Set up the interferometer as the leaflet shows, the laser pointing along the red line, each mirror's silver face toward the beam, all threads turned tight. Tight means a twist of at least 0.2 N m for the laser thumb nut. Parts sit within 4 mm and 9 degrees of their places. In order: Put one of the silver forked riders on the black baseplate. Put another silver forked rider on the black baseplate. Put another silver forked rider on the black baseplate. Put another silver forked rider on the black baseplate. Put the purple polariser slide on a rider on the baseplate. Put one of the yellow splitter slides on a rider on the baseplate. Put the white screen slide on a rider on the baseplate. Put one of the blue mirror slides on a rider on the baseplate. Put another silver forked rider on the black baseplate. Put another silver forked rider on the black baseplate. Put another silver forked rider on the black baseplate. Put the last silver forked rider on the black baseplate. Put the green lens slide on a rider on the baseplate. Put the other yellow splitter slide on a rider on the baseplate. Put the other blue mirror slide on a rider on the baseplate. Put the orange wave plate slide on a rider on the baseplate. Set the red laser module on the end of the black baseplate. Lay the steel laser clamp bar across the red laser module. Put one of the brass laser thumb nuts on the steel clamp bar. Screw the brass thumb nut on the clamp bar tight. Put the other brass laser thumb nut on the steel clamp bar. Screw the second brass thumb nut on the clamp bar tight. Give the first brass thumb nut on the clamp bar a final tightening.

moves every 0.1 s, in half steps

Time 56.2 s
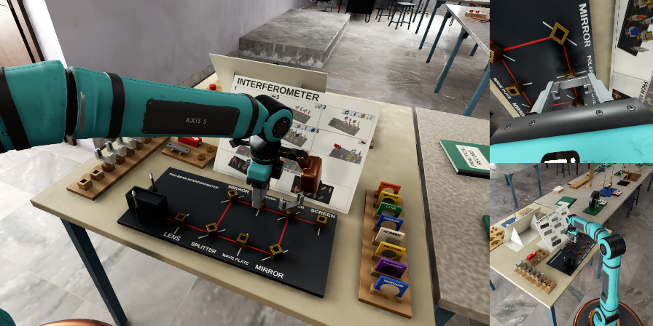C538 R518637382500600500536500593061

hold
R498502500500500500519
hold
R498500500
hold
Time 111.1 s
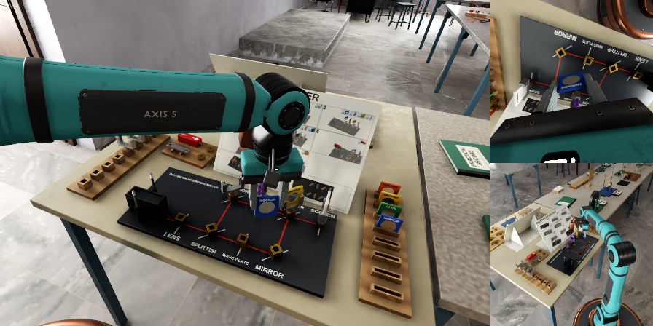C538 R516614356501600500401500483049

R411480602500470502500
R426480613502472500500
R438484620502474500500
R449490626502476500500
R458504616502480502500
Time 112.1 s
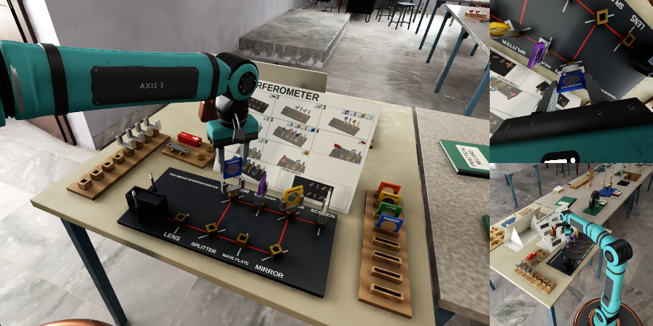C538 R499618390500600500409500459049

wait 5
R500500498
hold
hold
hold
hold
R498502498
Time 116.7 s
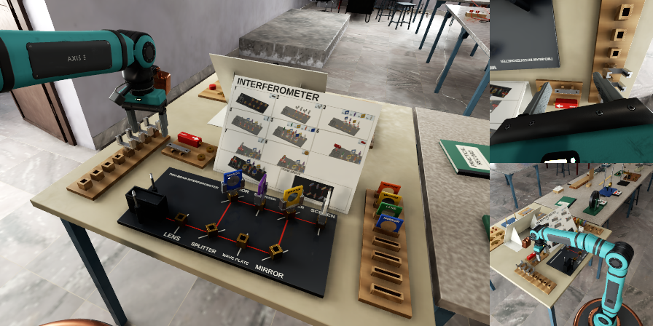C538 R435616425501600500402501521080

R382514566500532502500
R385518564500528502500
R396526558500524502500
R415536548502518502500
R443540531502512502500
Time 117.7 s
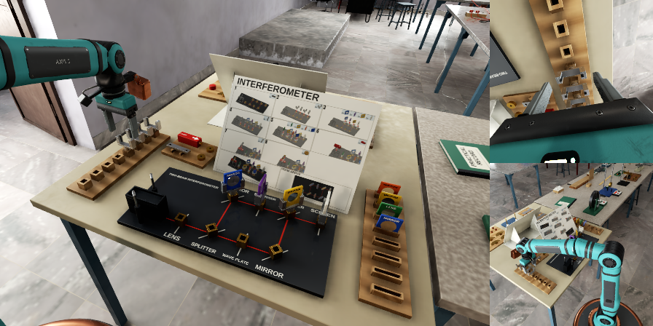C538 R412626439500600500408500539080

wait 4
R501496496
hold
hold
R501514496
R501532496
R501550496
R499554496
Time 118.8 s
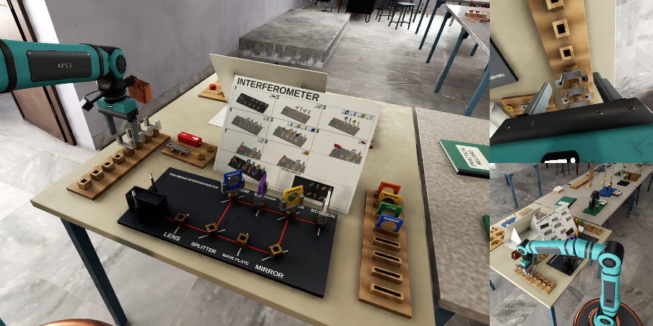C538 R412630438500600500408500539080

R501546496
R499532496
R500516498
R500506498
hold
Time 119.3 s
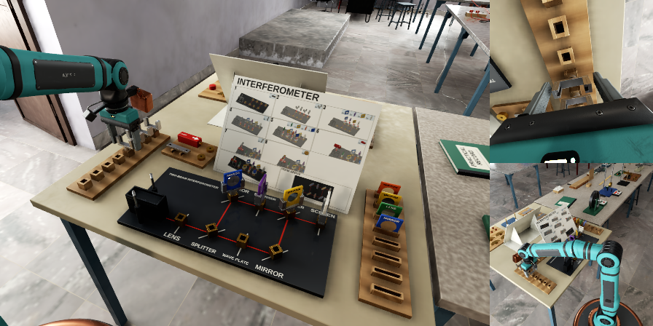C538 R412637438500600500408500539080

hold
hold
R500496498500500500460
R500496498500500500460
R500498498500500500460
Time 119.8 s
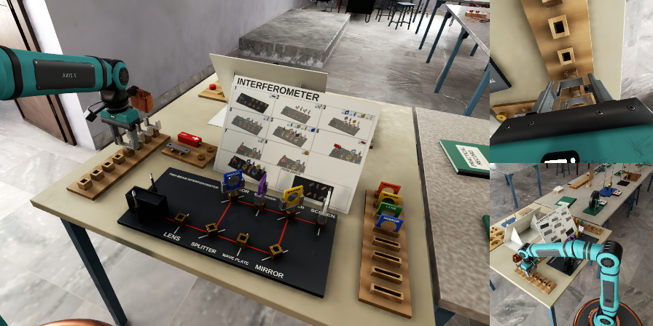C538 R412637438500600500408500539061

R500498498500500500490
R499496496500500500490
R499488496500500500490
R501474496
R500456498
R505442495502502500500
R521436478500512498500
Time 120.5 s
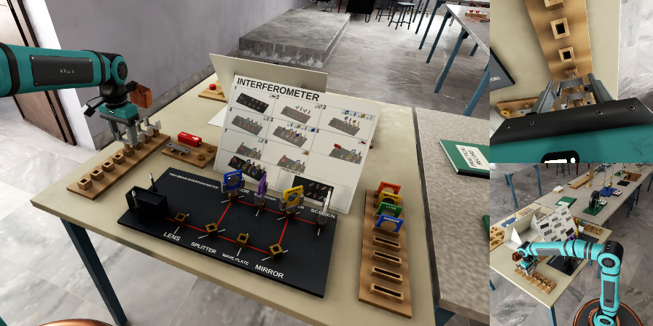C538 R412632438500600500408500540061

R544438456500522500500
R569448431500536500500
R587462414500548500500
R598476404500558500500
R600484400500564498500
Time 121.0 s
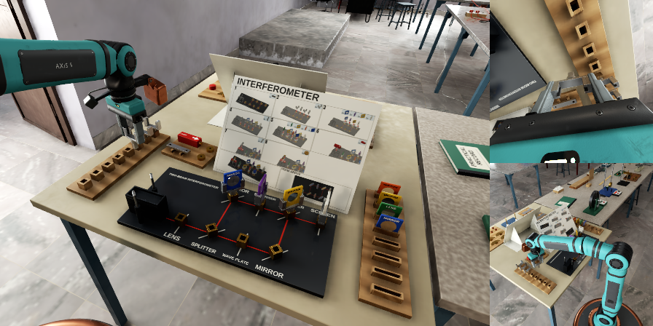C538 R425623426499600500421499561061

R603490399498570498500
R601492398498574498500
R599494396498578500500
R598494394498578500500
R593494388498578500500
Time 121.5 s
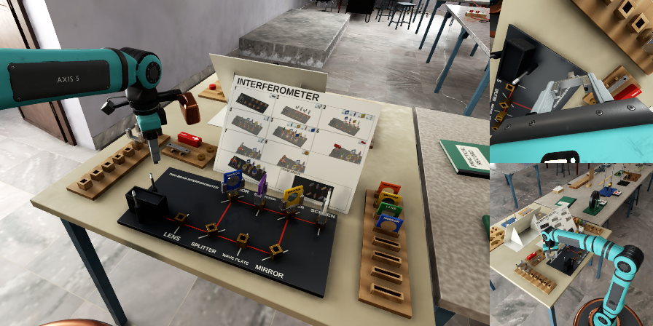C538 R446621406499600501462499593061

R589494386498576498500
R580494382498574498500
R573496376498570498500
R561500372498564498500
R549508373498556498500
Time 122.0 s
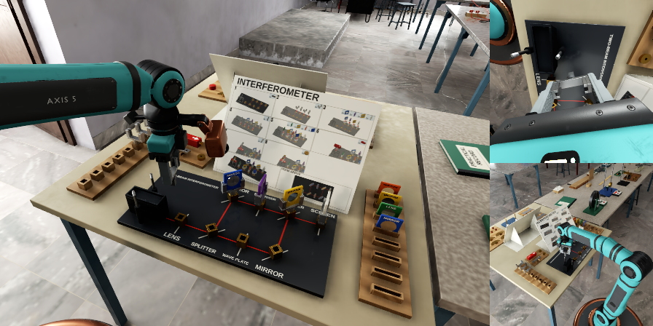C538 R462621382499600501513499599061

R534522393498546500500
R525538419498534500500
R514544452498520500500
R507538475
R500524490
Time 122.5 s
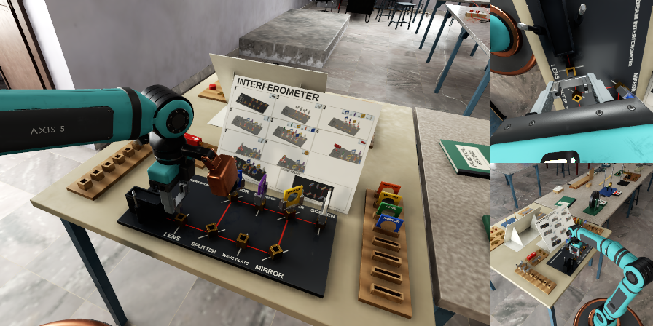C538 R467627367499600500535500594061

hold
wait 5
R498498500
R498498502
hold
hold
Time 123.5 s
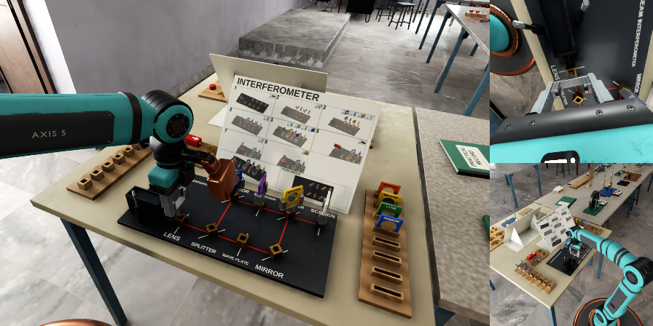C538 R467629367500600500535500594061

hold
R500504498
R500510498
R500514498
R498516500
R498520500
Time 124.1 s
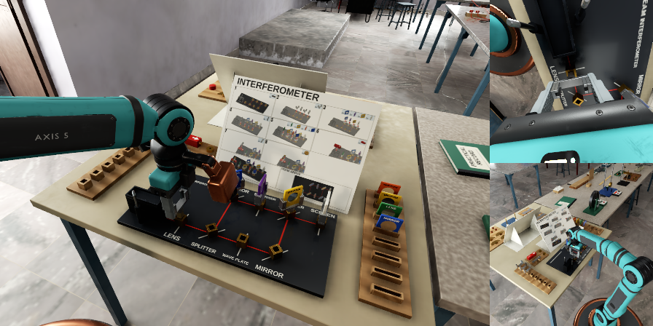C538 R468631367500600500535500594061

R498524500
R498528500
R498528498
R498520498
hold
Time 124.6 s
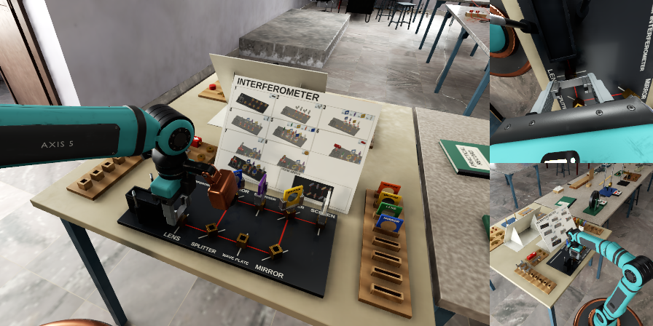C538 R467636367500600500535500594061

hold
hold
R500502500500502500519
hold
hold
R498498498
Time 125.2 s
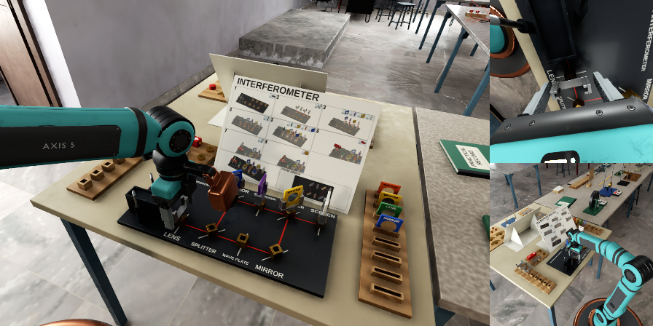C538 R468637367500600500536500593080

R498490498
R498476498
R498456500
R498434500
R493422515500494500500
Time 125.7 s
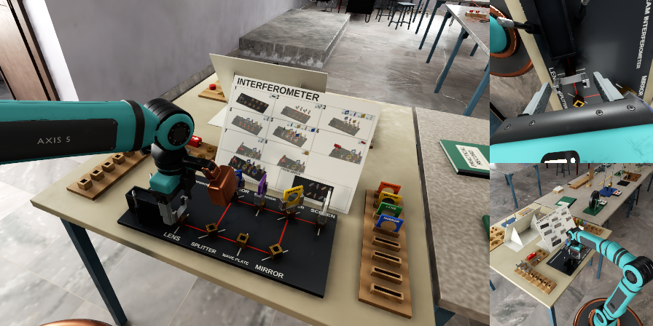C538 R468632367500600500536500593080

R483422541500484500500
R470436576500470500500
R460456606500456500500
R453472627500446500500
R447484636500438500500
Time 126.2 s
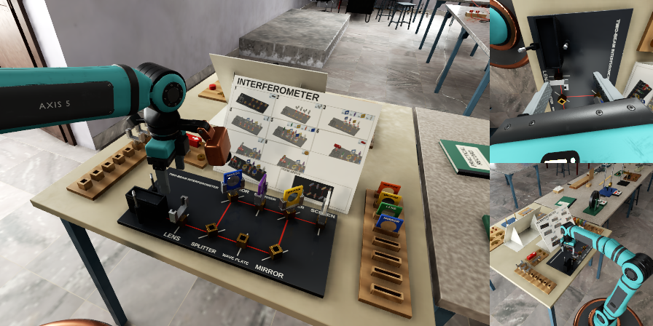C538 R462620382500600500515500599080

R443490637502432500500
R438494634502428502500
R432496631502424502500
R426496630502422502500
R421496627502422500500
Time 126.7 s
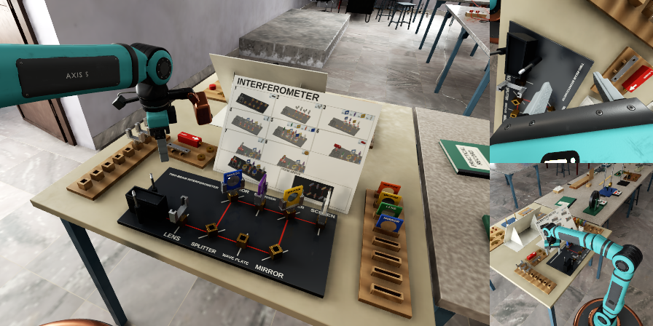C538 R449618409500600499465501594080

R414496621502424500500
R408496618502426500500
R403496613502428500500
R400500610502432502500
R398506606502438502500
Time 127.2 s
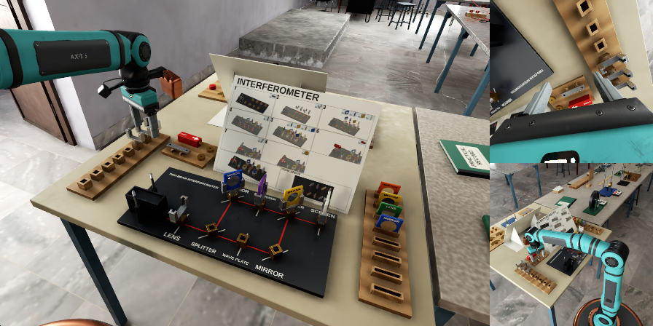C538 R431618433501600500423501564080

R407516595502448502500
R425532578502460500500
R448540555502474500500
R472540529
R488528510
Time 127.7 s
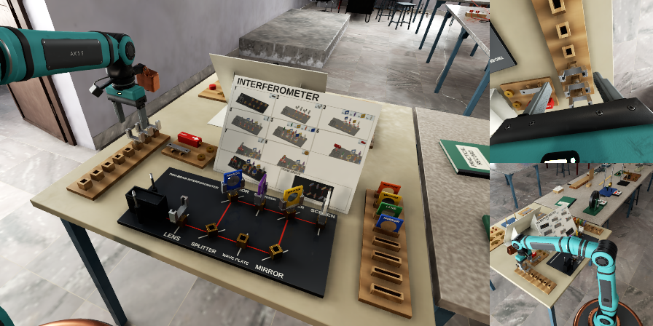C538 R416624448501600500409501540080

R498514500
hold
hold
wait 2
R500498498500498500500
R500506498
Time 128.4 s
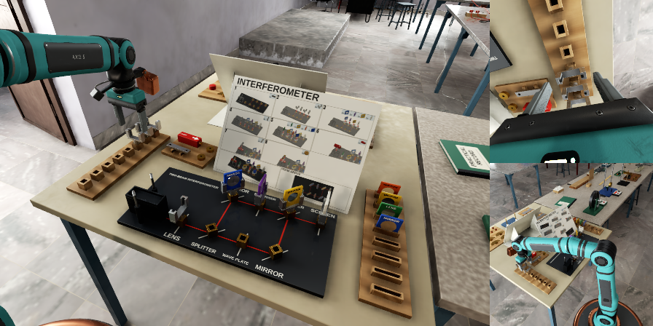C538 R416626449500600500408500540080

R500522498500500500500
R500540498
R500552498
R501550496
R501540496
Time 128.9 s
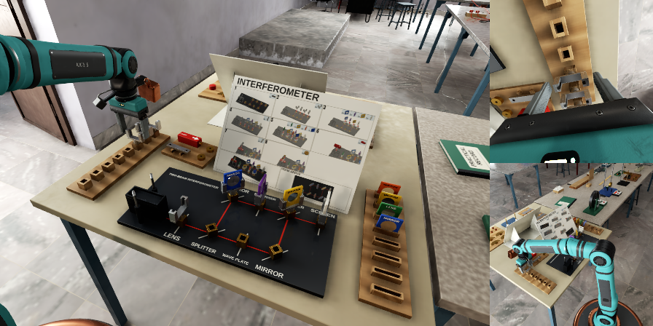C538 R416634449500600500408500540080

R500524498
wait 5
R501498496
hold
R501496496
R501496496
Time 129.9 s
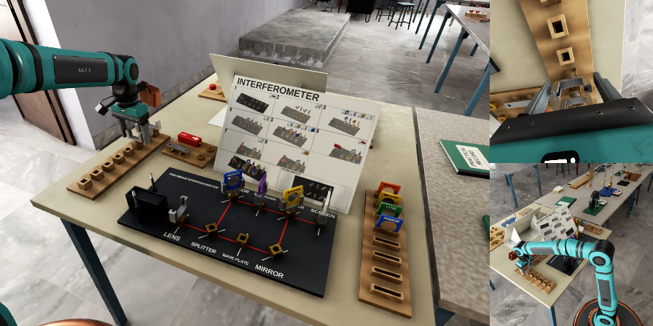C538 R416637449500600500408500540080

hold
hold
R500498498500500500460
R500498498500500500460
R500496498500500500460
R500496498500500500460
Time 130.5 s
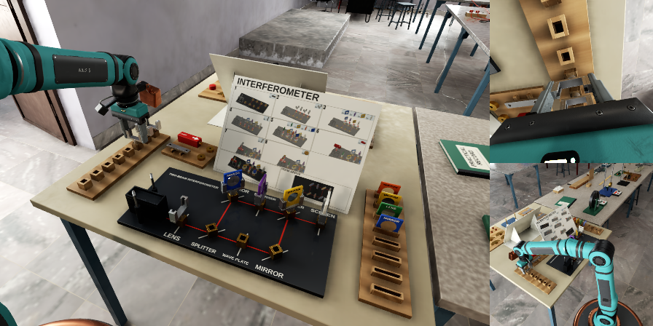C538 R416637449500600500408500540061

R500494498500500500490
R500486498500500500490
R500474498500500500490
R501458496
R504444493
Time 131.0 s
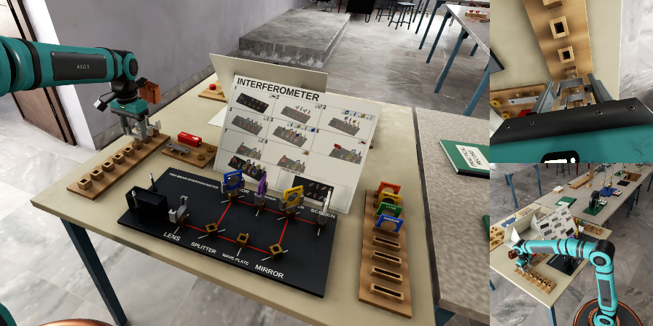C538 R416633449500600500408500540061

R521436478500496500500
R543436458500490500500
R571448435500484500500
R588462418500480500500
R601478408500476500500
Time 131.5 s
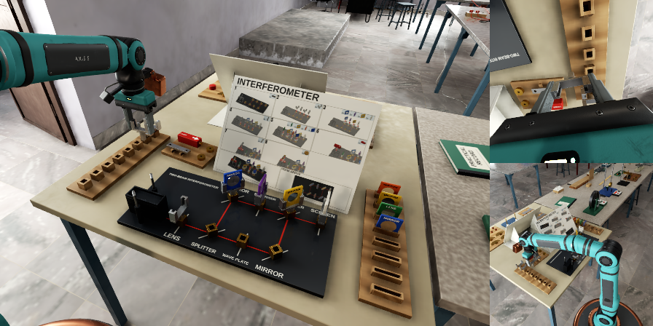C538 R428623439500600500405500532061

R604486403500474500500
R602490401500472500500
R601492398500470498500
R599492396500468498500
R596494393498466498500
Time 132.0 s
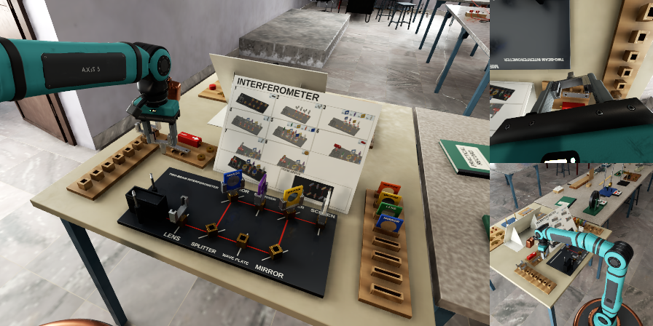C538 R448622419499600501401499511061

R592494390498466498500
R589496388498466498500
R585494385498466498500
R580494382498466498500
R576494381498466500500
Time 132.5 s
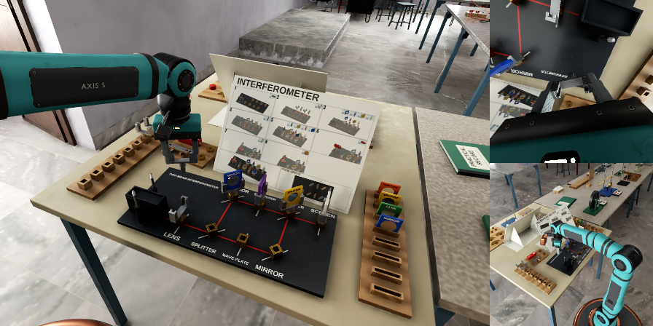C538 R466621396500600501401500487061

R572494378498466500500
R571498376498468500500
R567498375498470498500
R565504375498474498500
R562512380498478498500
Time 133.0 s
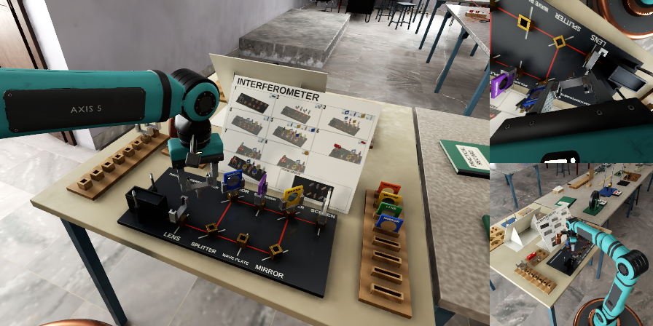C538 R481621371499600501406500466061

R554524397498482498500
R541536421498486500500
R525538450
R511534476
hold
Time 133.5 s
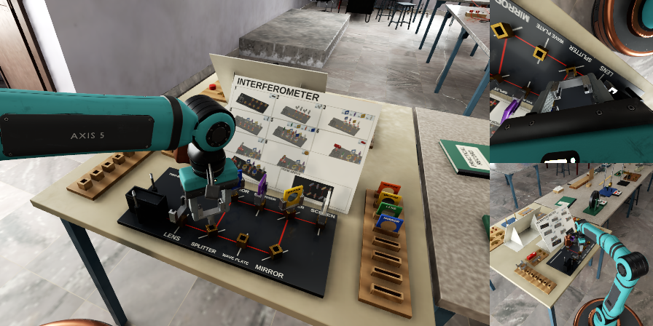C538 R487628359499600500409499459061

R500508498
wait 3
R498498500
hold
R496500501
hold
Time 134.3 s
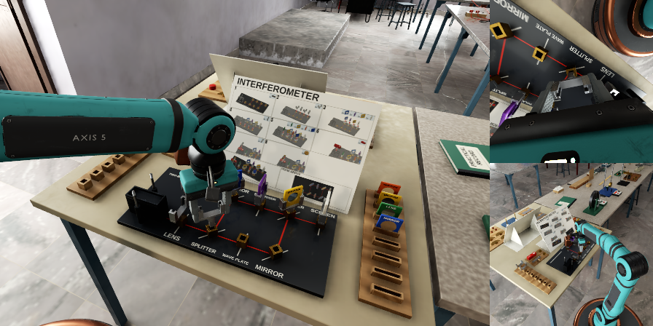C538 R487629359500600500409500459061

hold
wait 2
R498502500
R498508502502500500500
R498514502
R498516500
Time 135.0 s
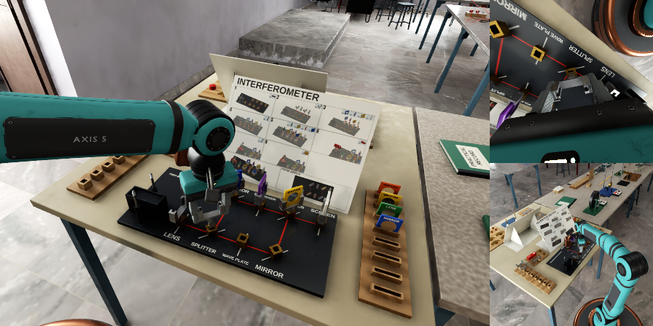C538 R487630359499600500409500459061

R498520498
R498524498
R498528500
R498528500
R498520500
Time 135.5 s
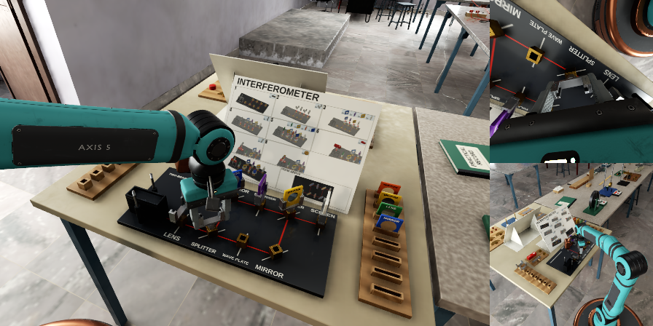C538 R487635359499600500409500459061

hold
hold
hold
R498502500500500500519
hold
hold
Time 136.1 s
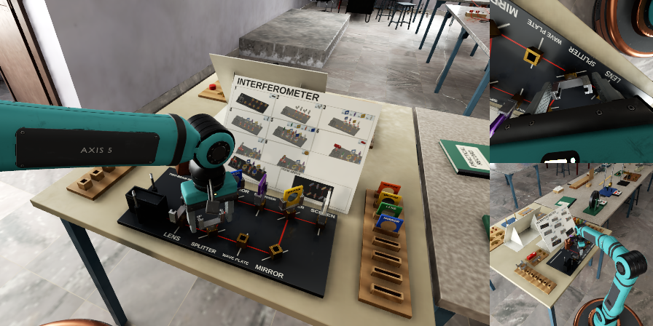C538 R487637359499600500409500459080

hold
R498488500
R498474500
R498454500
R498434498
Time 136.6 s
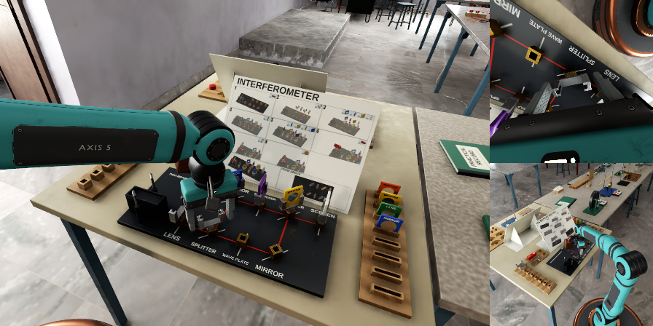C538 R487634359499600500409500459080

R489424512500502500500
R474426537500506500500
R453440568500512500500
R435456595500518500500
R424472609500522500500
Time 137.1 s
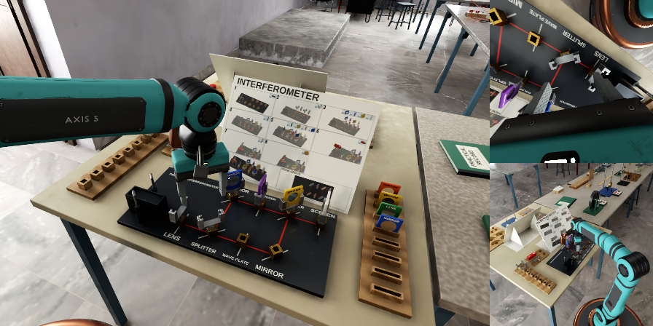C538 R481621368500600500407500464080

R420482618500524500500
R418490620502528500500
R418494622502530500500
R418496622502532500500
R418496622502532500500
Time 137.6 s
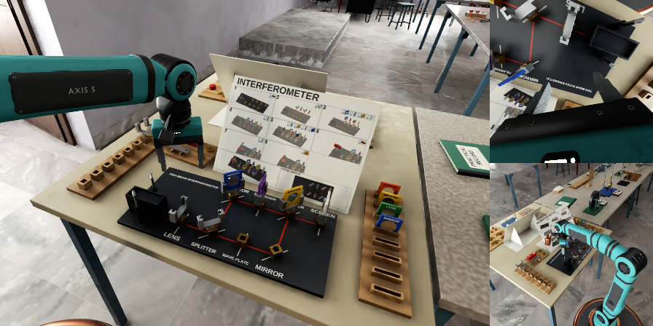C538 R465619392501600500401500483080

R418496622502534502500
R418496620502534502500
R418496620502536502500
R418496620502534500500
R418496622502534500500
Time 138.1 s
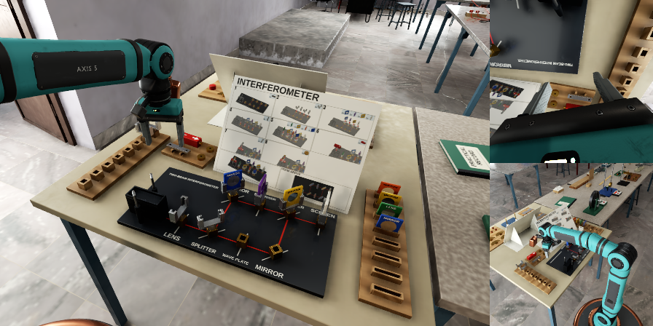C538 R449618417500600499400500507080

R418496622502534500500
R418498622502532502500
R418500620502530502500
R420504620502528500500
R420508620502526500500
